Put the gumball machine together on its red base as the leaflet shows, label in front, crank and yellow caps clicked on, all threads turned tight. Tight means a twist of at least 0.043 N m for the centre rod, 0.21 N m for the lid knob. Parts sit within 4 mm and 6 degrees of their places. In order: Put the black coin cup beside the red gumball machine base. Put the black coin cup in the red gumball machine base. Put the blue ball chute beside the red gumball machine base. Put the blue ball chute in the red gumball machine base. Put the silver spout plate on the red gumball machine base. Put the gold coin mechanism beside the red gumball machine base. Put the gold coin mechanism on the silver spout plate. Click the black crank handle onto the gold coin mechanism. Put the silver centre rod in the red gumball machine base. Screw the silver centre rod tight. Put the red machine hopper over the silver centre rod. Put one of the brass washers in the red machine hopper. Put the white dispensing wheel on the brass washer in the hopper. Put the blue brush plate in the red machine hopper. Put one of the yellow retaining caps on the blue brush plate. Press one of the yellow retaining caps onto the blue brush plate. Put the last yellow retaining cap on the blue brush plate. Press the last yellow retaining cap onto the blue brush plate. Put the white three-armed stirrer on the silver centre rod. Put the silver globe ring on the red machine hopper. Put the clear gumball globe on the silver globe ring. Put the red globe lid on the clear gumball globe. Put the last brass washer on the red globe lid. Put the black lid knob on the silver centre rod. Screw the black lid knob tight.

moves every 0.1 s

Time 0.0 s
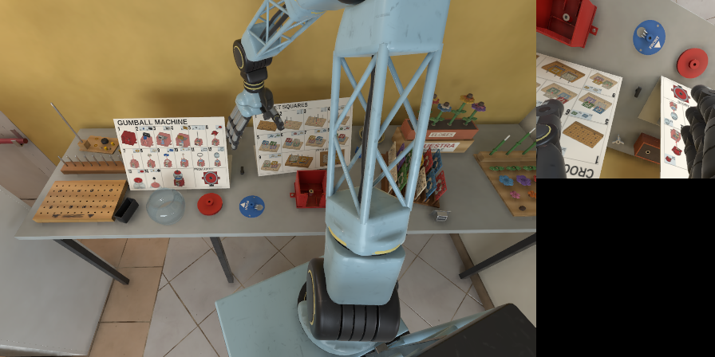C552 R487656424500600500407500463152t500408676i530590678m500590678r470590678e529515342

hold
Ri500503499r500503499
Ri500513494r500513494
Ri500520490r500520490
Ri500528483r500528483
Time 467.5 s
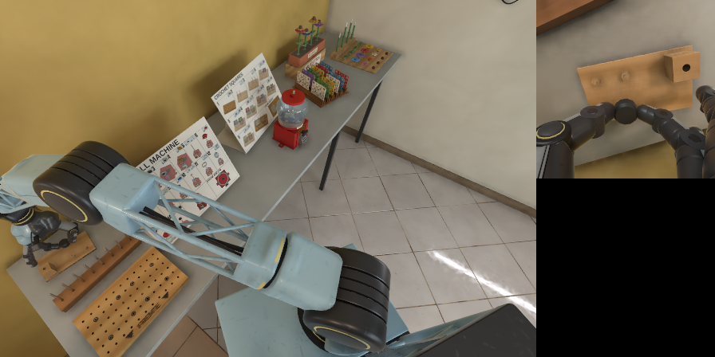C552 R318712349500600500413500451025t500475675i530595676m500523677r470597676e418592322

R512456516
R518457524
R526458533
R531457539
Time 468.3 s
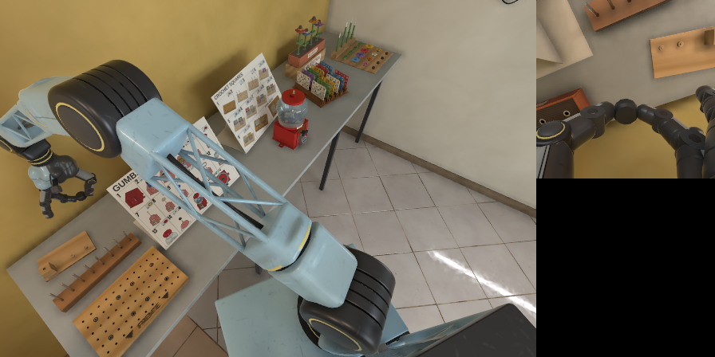C552 R342679378500600500413500451025t500475675i530595676m500523677r470597676e437563335

R540469547500499499500
R541471548500498500500e528478516
R543473548
R544473547500498499500
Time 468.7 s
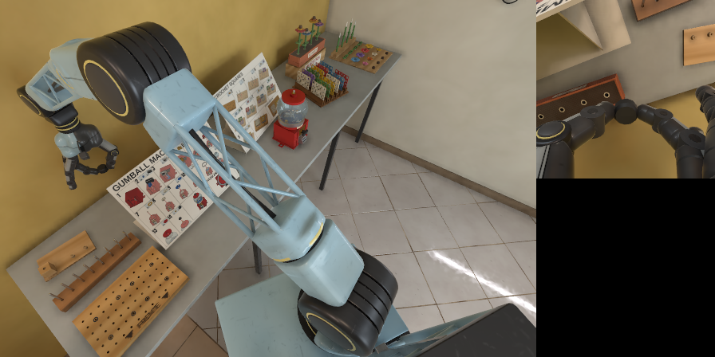C552 R359667398499600500414499449025t500475675i530595676m500523677r470597676e450553342

R545474547
R546476546500498499500
R548479545
R550480545500499500500
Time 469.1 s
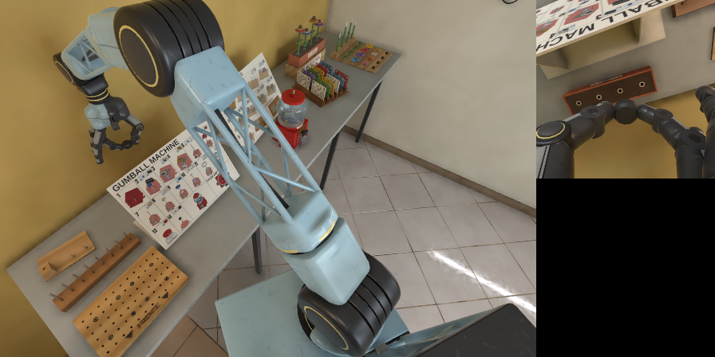C552 R379657417500600500415500447025t500475675i530595676m500523677r470597676e462546349

R551482544500499500500
R553483542500498499500
R554486540500498499500
R556488539
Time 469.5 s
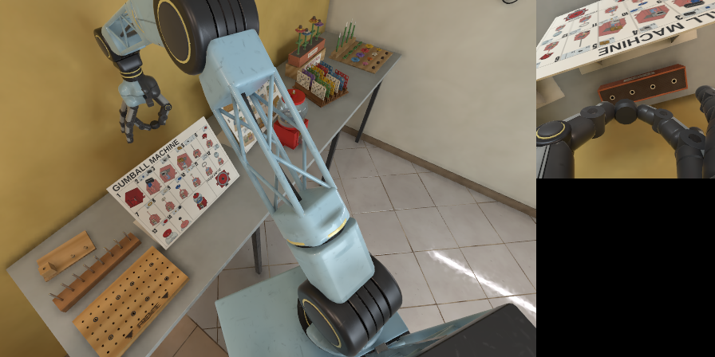C552 R401651434500600500417500445025t500475675i530595676m500523677r470597676e475541355

R558490537500499500500
R560493535500498500500
R561495533
R561497532501498499500e526493508
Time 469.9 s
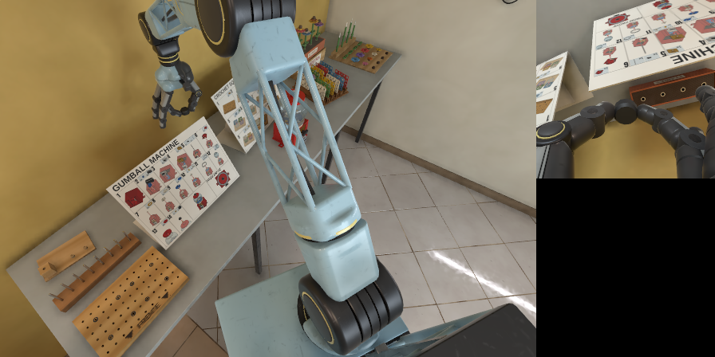C552 R426648448499600500418500443025t500475675i530595676m500523677r470597676e488538360

R562499530e526494507
R562500529500498500500e527496509
R564501528
R564502527500499499500
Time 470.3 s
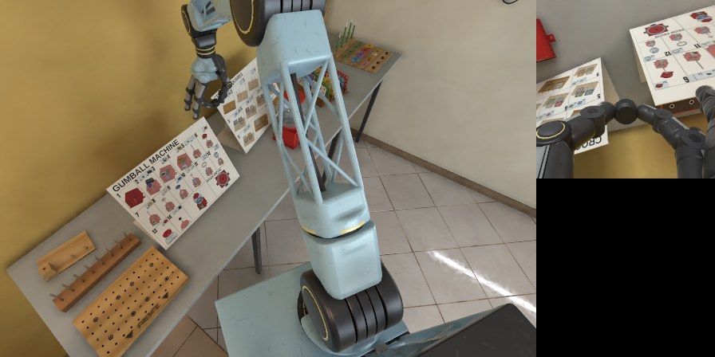C552 R452649459500600500419500441025t500475675i530595676m500523677r470597676e499536363

R564502526500499499500
R563503527500498500500
R564503528
R564504528501499500500
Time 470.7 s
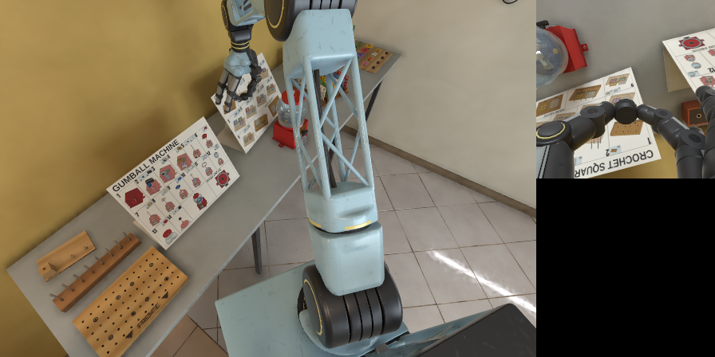C552 R478650471500600500421500439025t500475675i530595676m500523677r470597676e511537368

R562504528501499499500
R561505528
R556504528
R551504526500500500500
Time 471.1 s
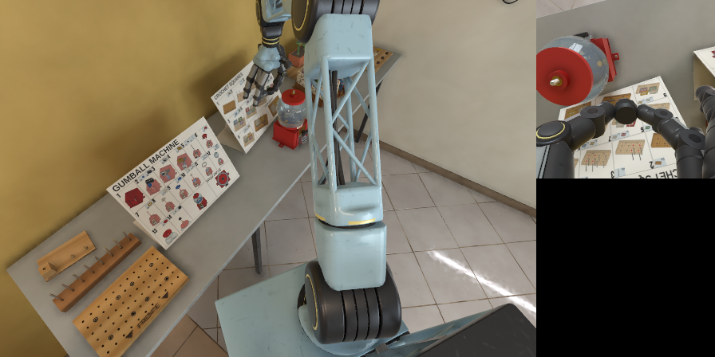C552 R502652482500600501421501438025t500475675i530595676m500523677r470597676e522541374

R546504524
R544504523
R538503520
R530502516
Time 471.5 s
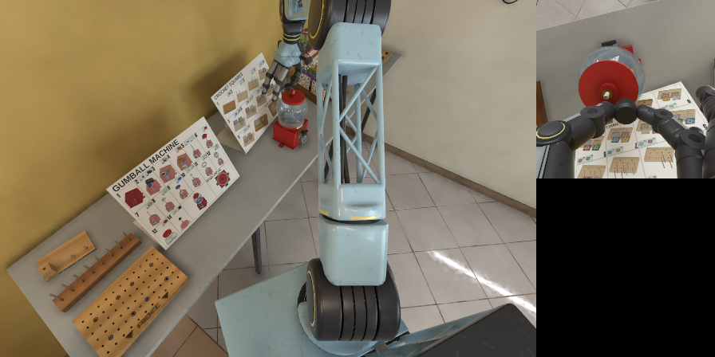C552 R519653491500600500421500438025t500475675i530595676m500523677r470597676e531548380

R516501509
hold
hold
R499499500
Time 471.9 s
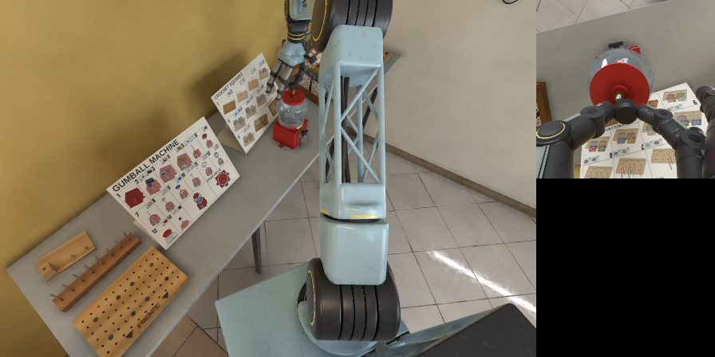C552 R522653492500600501421501438025t500475675i530595676m500523677r470597676e533550382

R501500500
R506503502498500501500
R510506503497500502500
R508509503
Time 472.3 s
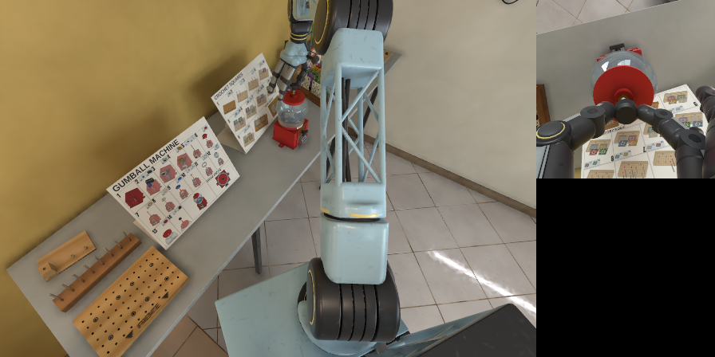C552 R525655493499600498421498438025t500475675i530595676m500523677r470597676e534552383

R503510501499500501500
R500506499e498503502
Re497501501
hold
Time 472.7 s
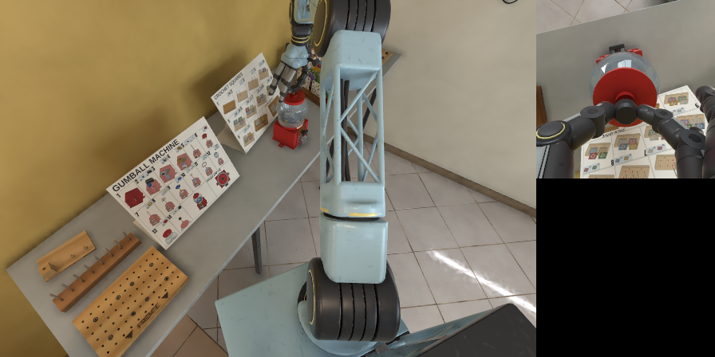C552 R525657493498600497421497438025t500475675i530595676m500523677r470597676e534553384

hold
R499502500
R499504500
R500504500
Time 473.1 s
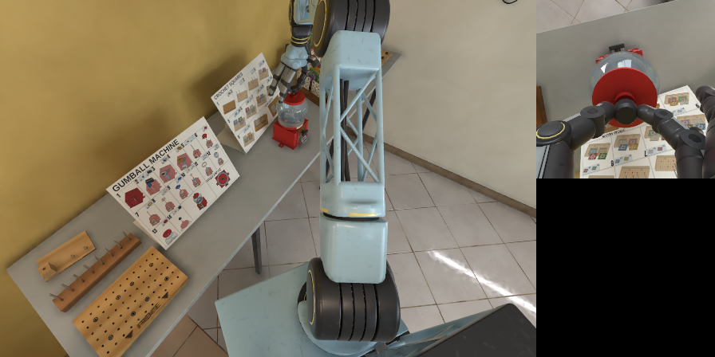C552 R525658493498600498421497438025t500475675i530595676m500523677r470597676e534554385

hold
hold
hold
hold
R500500500
hold
R500501500
hold
R500500500
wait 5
R500500500500503500500
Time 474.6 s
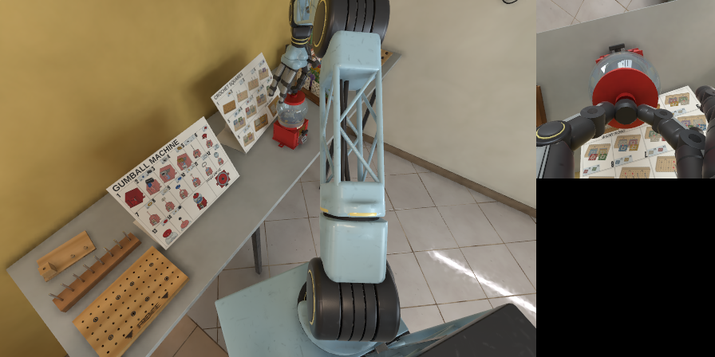C552 R525658493498600498421497438025t500475675i530595676m500523677r470597676e534554385

R499500500500519500500
R499500500500536500500
R499500500500546500500
R499500500500548500500
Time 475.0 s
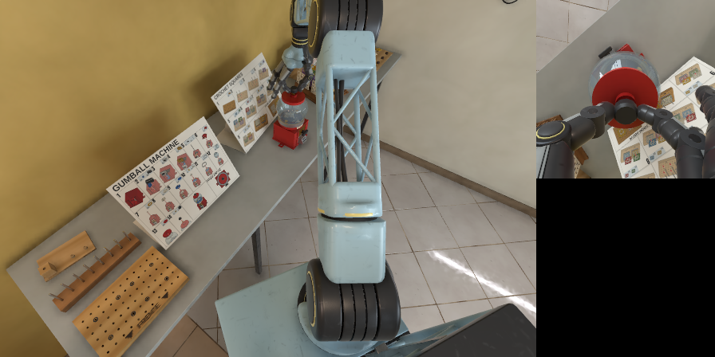C552 R525658493497600499401497485025t500475675i530595676m500523677r470597676e531553384

R499500500500548500500
R499500500500548500500
R499500500500548500500
R500501500500547500500
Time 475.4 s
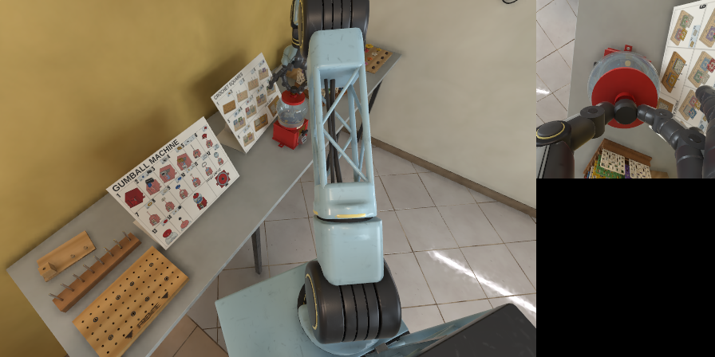C552 R525658493497600501414497551025t500475675i530595676m500523677r470597676e525552383

R499501500500547500500
R500500500500547500500
R500500500499547500500
R499501500499546500500e479503499
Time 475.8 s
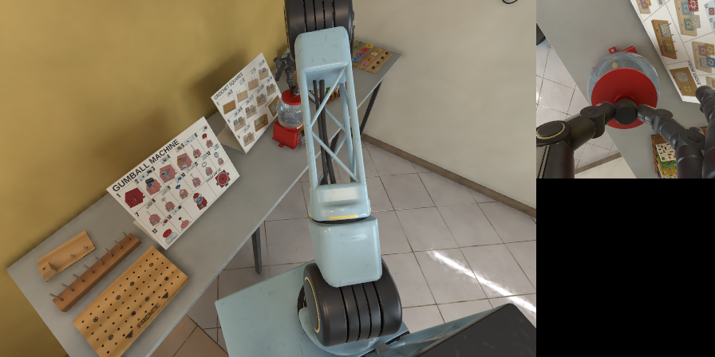C552 R525658493498600503465497594025t500475675i530595676m500523677r470597676e519551382

R500501500500546500500
R499501500500546499500
R500501500500546499500
R500501500500546500500
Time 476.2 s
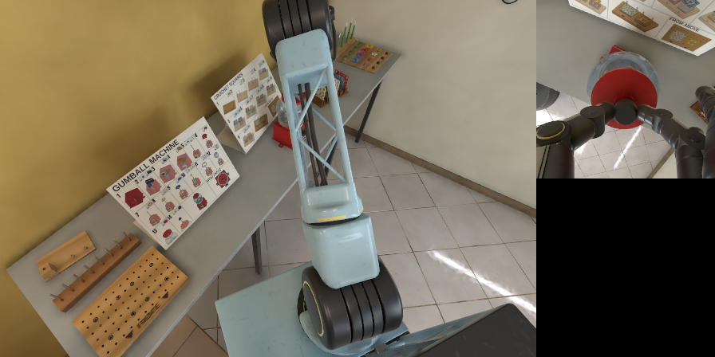C552 R525659493500600503530497595025t500475675i530595676m500523677r470597676e511553382

R500501499500546500500
R500501500500545500500
R500501500500545500500
R500501500500546500500
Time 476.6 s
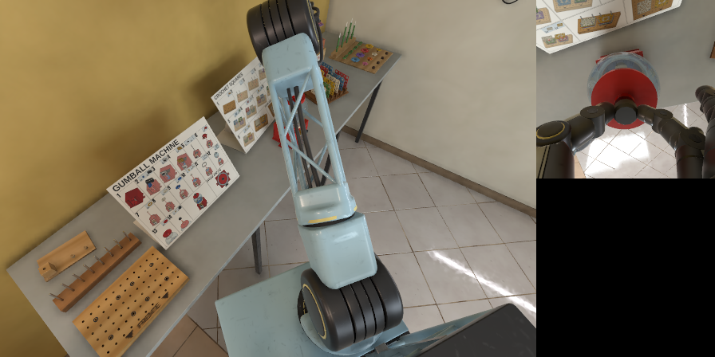C552 R525659493502600503582497557025t500475675i530595676m500523677r470597676e504555382

R500501500499546500500
R500501500499546500500e483513503
R500501500500546500500
R500501500500546499500
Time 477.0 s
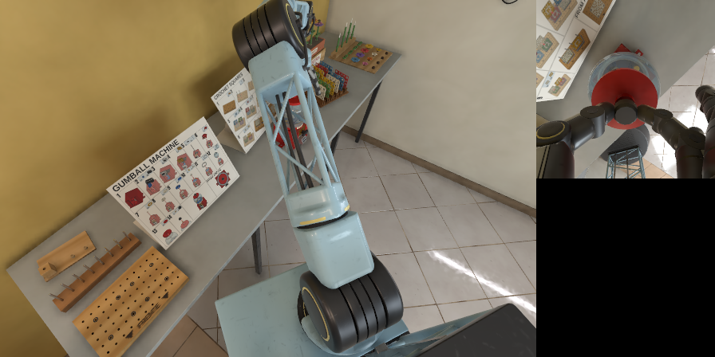C552 R525659493503600501600497494025t500475675i530595676m500523677r470597676e498560383

R500501500499545500500
R500501500499545500500
R500501500500546500500
R500501500500546500500
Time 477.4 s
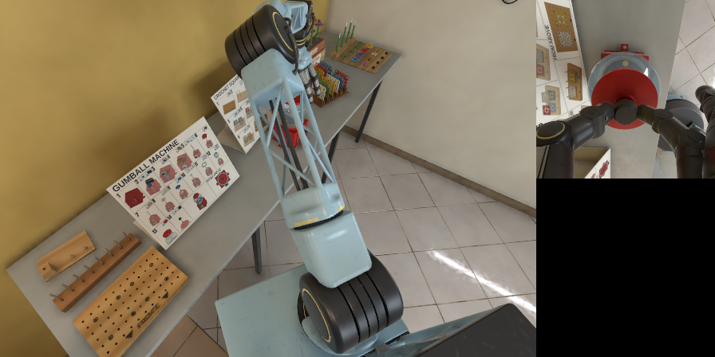C552 R525659493503600499575497434025t500475675i530595676m500523677r470597676e494564385

R500501500500546500500
R501501500499546500500
R500501500499540500500e493513504
R500501500500523500500
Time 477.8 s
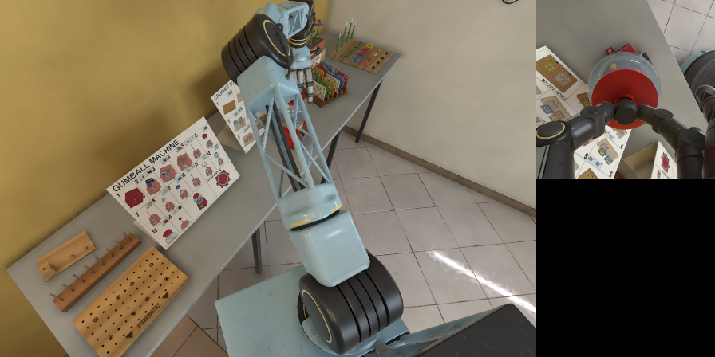C552 R525659493501600497525497403025t500475675i530595676m500523677r470597676e491569386

R500501500500508500500
hold
hold
R500501500500490500500t500506499m500491498
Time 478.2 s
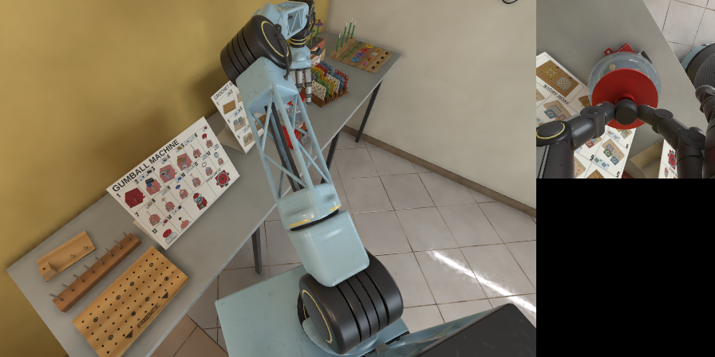C552 R525659493501600497523497403025t500475675i530595676m500523677r470597676e491569386

R500501499501479500500t500501500m500498500
R500501500501467501500t500499500m500501500
R499501499501459501500
R500501500501455501500t500499500m500501500
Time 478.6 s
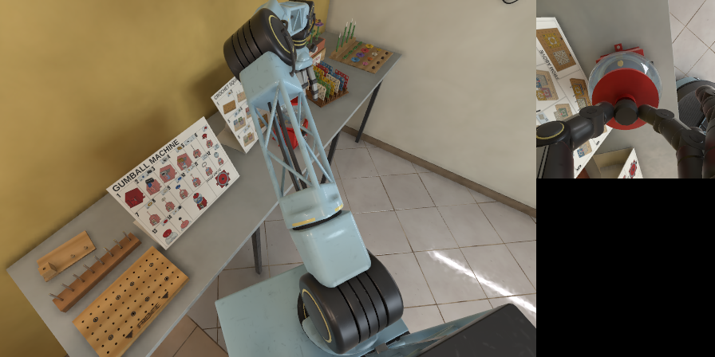C552 R525659493501600499566498425029t500473676i530595676m500525678r470597676e493566385

R500500499501454501500
R501499500501454501500t500497500m500502500e510491498
R501499500501455501500t500497499m500502499
R500500500500455501500i500502499r500502499
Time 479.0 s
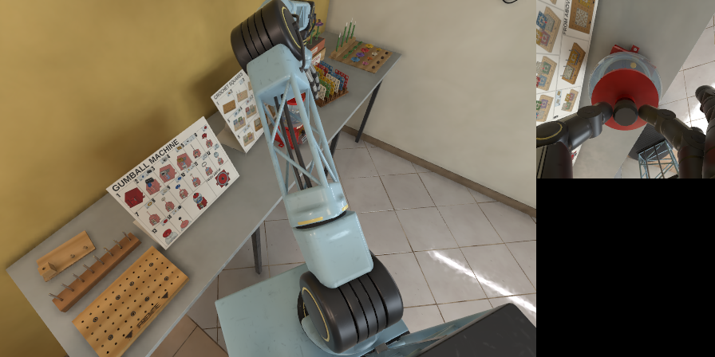C552 R525659493501600500598499481033t500471675i530595676m500527677r470597676e497562384

R500499500500455501500t500498500i500515492m500502500r500514492
R500499500500454501500i500522487m500502501r500520487
R500500500500453501500t500499501i500522486r500520486
R499500500500453500500t500499501i500514489r500514489
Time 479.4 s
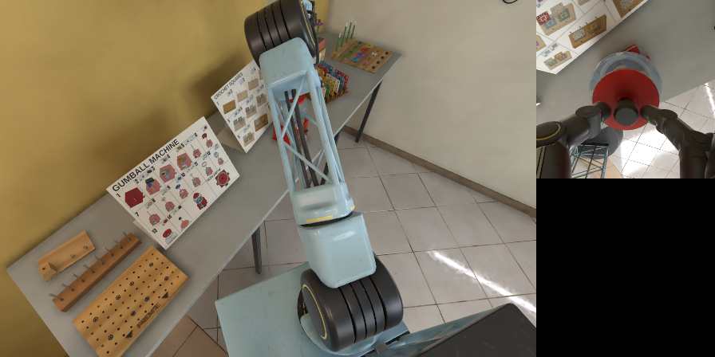C552 R525659493500600500589500546037t500469676i530618663m500529678r470617663e503558384

R500500500500454500500i500509493r500509493
R500499499500454500500i500504496e511494499
R501499500500453500500i500503497r500503498
R500499500500453501500i500505496r500501499
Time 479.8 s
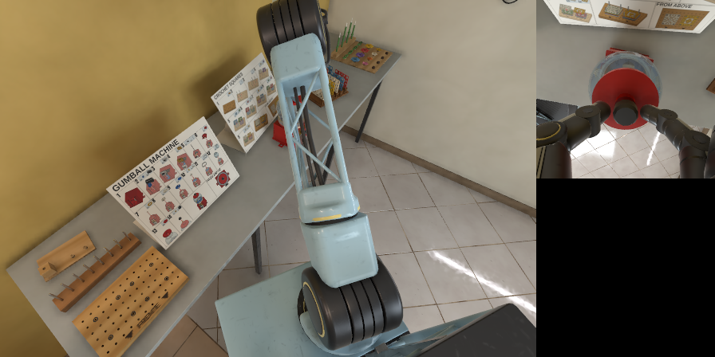C552 R525659493500600500540500592037t500469676i530619662m500529678r470625657e508556384

R500500500500453501500
R500500500500453500500i500505496
R500500499501454500500i500504496r500504497
R499500500501454500500i500502498
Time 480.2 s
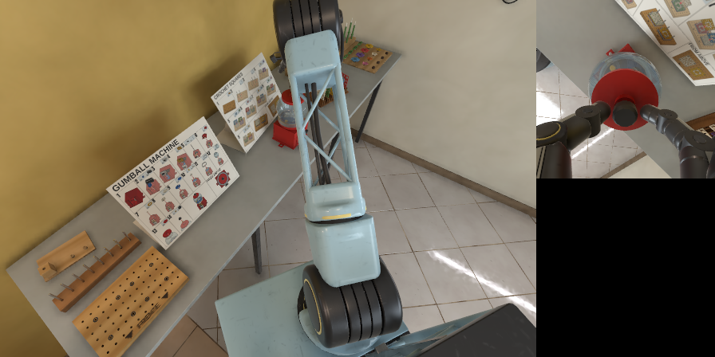C552 R525659493500600501474500597037t500469676i530624658m500529678r470623659e515554383

R501499500500453500500r500503497e512497500
R500499500500453500500
R500500500500453500500
R500500499500454500500
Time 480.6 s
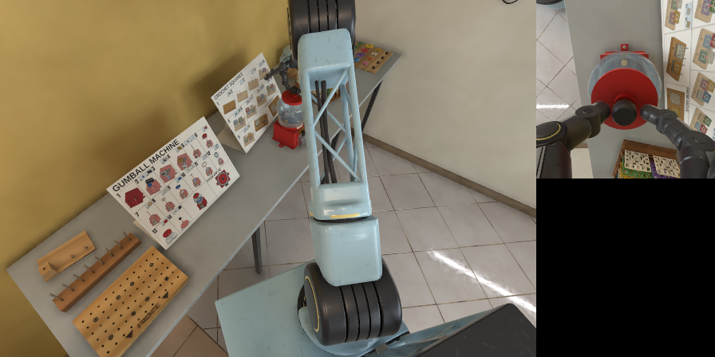C552 R525659493500600500419500559037t500469676i530624657m500529678r470625657e520553383

R501500500500454500500
R500500500500453500500
R500500500500453500500
R500499500500454501500
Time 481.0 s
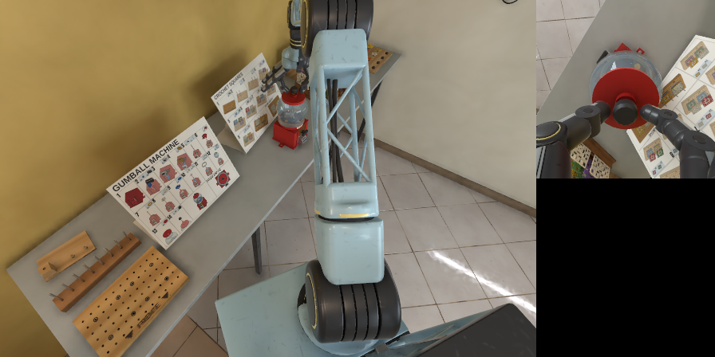C552 R525659493500600500400500495037t500469676i530625657m500529678r470625657e527552383

R500500500500454501500
R500500500500453500500
R500500500500453500500e511501501
R499499500500453500500
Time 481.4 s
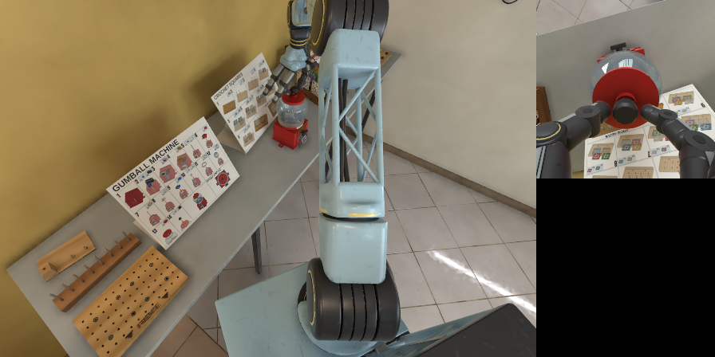C552 R525659493500600500425500434037t500469676i530625657m500529678r470625657e533553384

R500500500500454500500
R500500500500459500500
R500500500500476500500
hold
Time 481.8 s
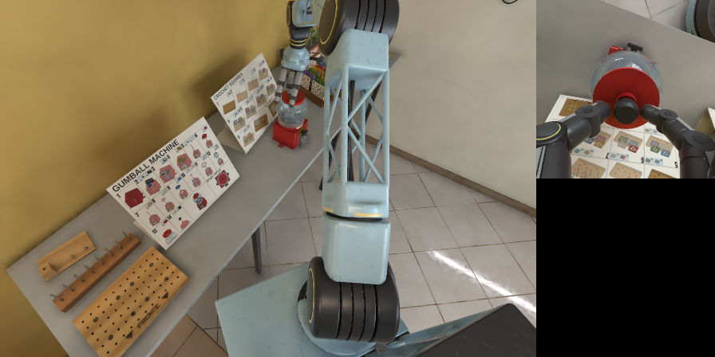C552 R525659493500600500463500407037t500469676i530625657m500529678r470625657e537553384

hold
hold
Rt500503500m500498500
R500500500500500500500t500506500m500495500
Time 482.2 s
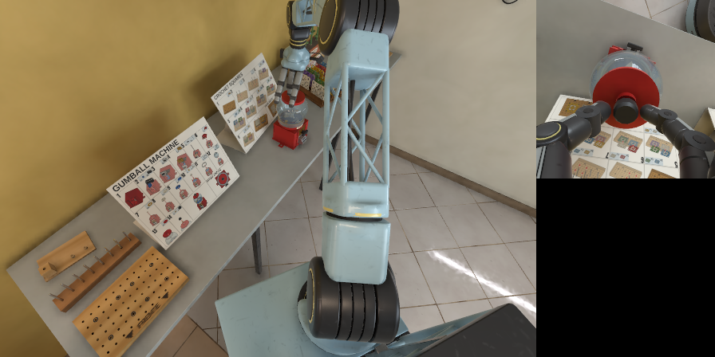C552 R525659493500600500463500407035t500470676i530625657m500528678r470625657e537553384

hold
Rt500506500m500495500
Rt500506500m500495500
Rt500502499m500497499
Rt500505498i500495504m500491497r500495504
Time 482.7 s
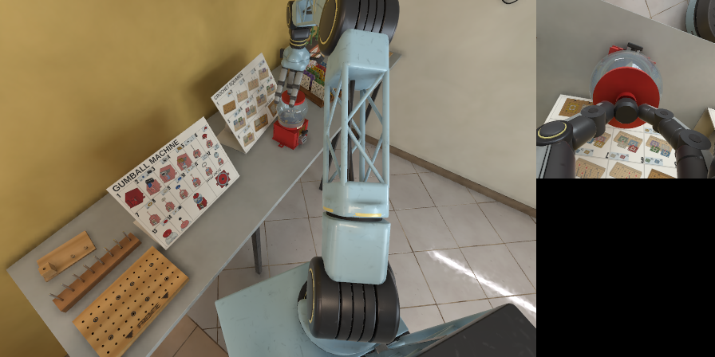C552 R525659493500600500463500407027t500474676i530624657m500524678r470625657e537553384

Rt500509497i500493506m500486495r500493506
R500499499500506500500t500510497i500493506m500485495r500493506
R500499499500523500500t500510497i500492506m500485495r500492506
R500499500500539500500i500492506r500492506
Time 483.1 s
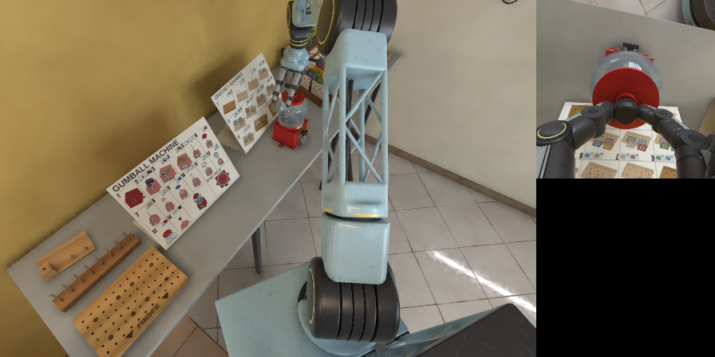C552 R525659493500600500444500417025t500475676i530615665m500523678r470615664e536553384

R500499500500547500500i500492506r500492506
R500500499500549500500i500492505r500492505
R500500499500549500500i500492505r500492505
R500500499500548500500i500493504r500492505
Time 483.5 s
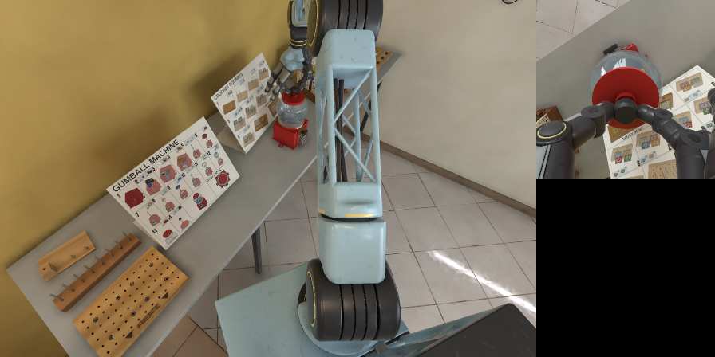C552 R525659493500600500404500472025t500475676i530606671m500523678r470606671e531552384

R500500499500548500500i500492504r500492505
R500500499499548500500
R499500499499548500500i500494503
R499500499500548500500i500495502e481501499
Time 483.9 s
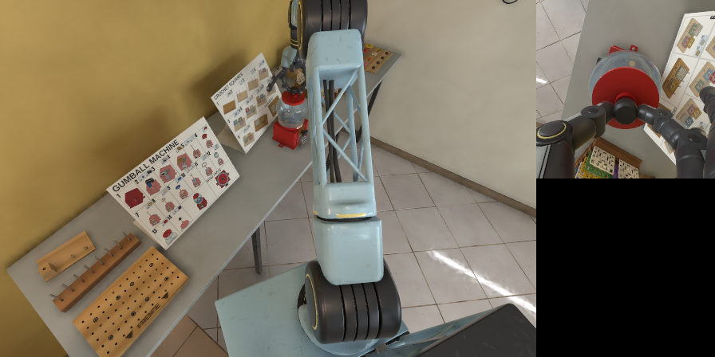C552 R525659493500600500408500540025t500475676i530598675m500523678r470599675e525553383

R499500499500548499500
R499500499499548499500
R499500499499547500500
R499500499500547500500
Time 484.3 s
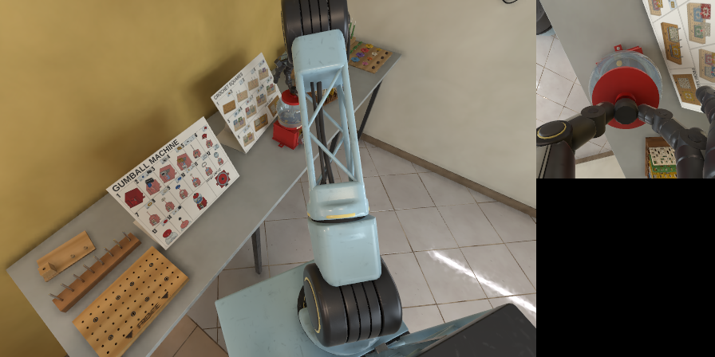C552 R525659493500600500455500589025t500475676i530595676m500523678r470599675e518554383

R499500499500546500500
R499500500500546500500
R499500500500546500500
R498500500500547500500
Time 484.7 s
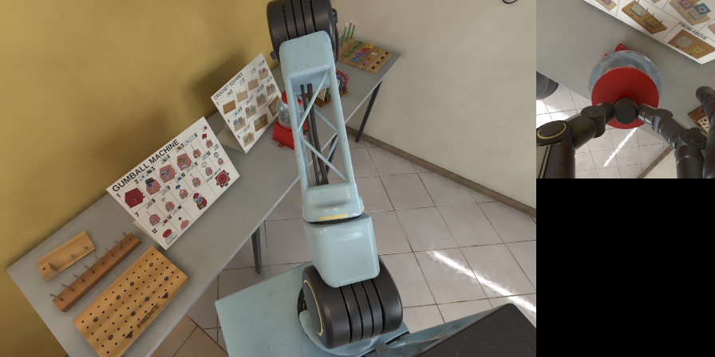C552 R525659493500600500520500598025t500475676i530595676m500523678r470599675e512555383

R498500500500546500500
R499500500499546500500e483507501
R499500500499546500500
R499500501500546500500
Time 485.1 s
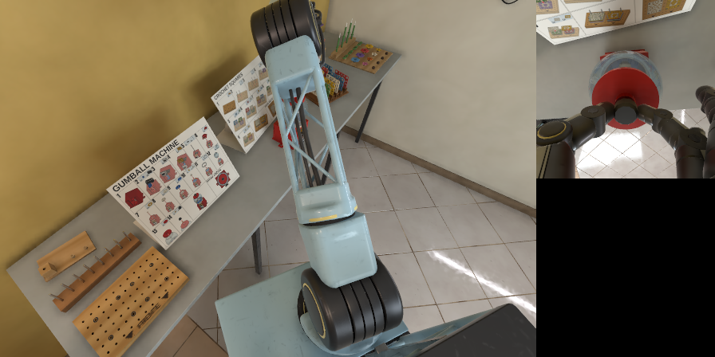C552 R525659493500600500576500565025t500475676i530595676m500523678r470599675e506557384

R499500500500546500500
R499501500500547500500
R499501501500547500500
R499500501500546500500
